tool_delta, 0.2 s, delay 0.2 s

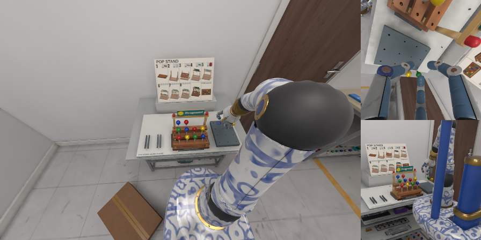R 259 548 462, -4 91 41, -6 -41 91, 32, tips 0 -24 147, 21 12 147, -21 12 147. Base. Camera 738, 0 77 64, 100 0 0

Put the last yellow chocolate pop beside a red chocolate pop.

R413498548501500501499i500499500m500500500 B500500500
